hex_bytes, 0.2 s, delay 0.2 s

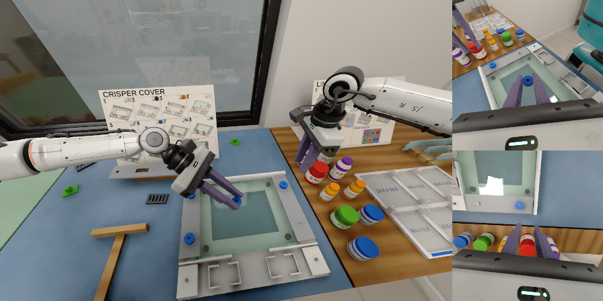R 249 385 324, 1 100 0, -2 0 100, 34. L 27 394 199, 76 59 -28, -34 0 -94, 25. Base. Camera 498, 0 71 71, 100 0 0

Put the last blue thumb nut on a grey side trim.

800800800800800800BC594E7AB9E6800800800FFF800800800
